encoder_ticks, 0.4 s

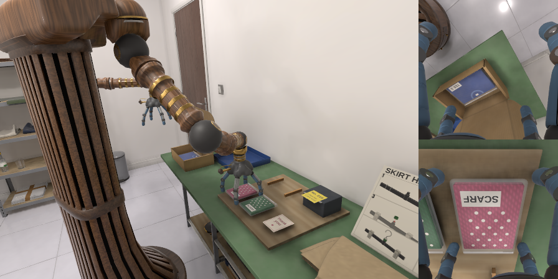R joints 97 53 -122 102 45 -74 4, 446 -461 41, 0 0 -100, 94 33 0, 177, tips 0 -98 179, 99 0 179, 0 99 179, -99 0 179. L joints 69 73 -100 109 71 -87 -61, 606 376 298, 0 0 -100, 22 97 0, 195, tips 0 110 179, 110 0 179, 0 -110 179, -110 0 179. Torso joints 539. Base. Camera -478 -1098 710, 71 63 -32, 64 -76 -8
3150,2649,664,3212,2557,1211,2089,177,0,-98,179,99,0,179,0,99,179,-99,0,179,2832,2877,915,3289,2850,1059,1357,195,0,110,179,110,0,179,0,-110,179,-110,0,179,539,0,0,2048

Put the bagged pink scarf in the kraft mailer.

3151,2649,664,3212,2557,1211,2089,155,0,-90,179,86,0,179,0,83,179,-86,0,179,2832,2877,915,3290,2850,1059,1357,195,0,110,179,110,0,179,0,-110,179,-110,0,179,539,0,0,2048
